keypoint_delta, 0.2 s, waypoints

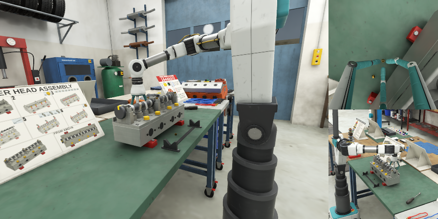R -145 263 865, 0 100 0, 87 0 -50, 20, tips 0 -17 200, 15 8 200, -15 8 199. Base. Camera 1083, -1 23 97, 100 4 0

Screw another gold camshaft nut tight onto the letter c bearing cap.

R500528500503500497497500503t500499500i501501500m500501500 B500500500
